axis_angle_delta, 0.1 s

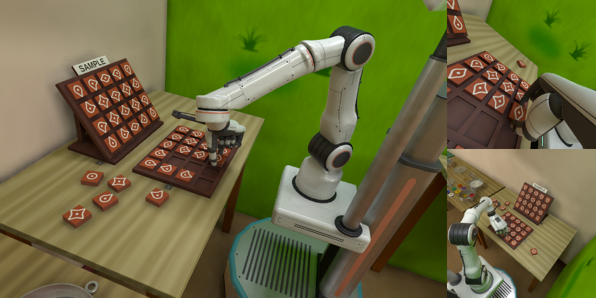R 424 141 45, -5 -8 -100, -2 -100 8, 26, tips 21 33 177, 21 97 179, 9 64 89, -14 60 80, -31 59 73. Base. Camera 230 924 602, 19 -82 -55, -94 -31 14

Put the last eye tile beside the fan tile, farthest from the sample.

position: 0.1 0.1 -0.3; rotation: 0.14 -0.99 0.01 0.9; gripper: 1.1; thumb: 0.2 1.4 -0.2; index: 0.1 -1.5 -0.3; middle: 0.0 -0.1 0.0; ring: 0.0 0.1 -0.1; little: 0.1 0.0 0.1
base: 0.0 0.0 0.0
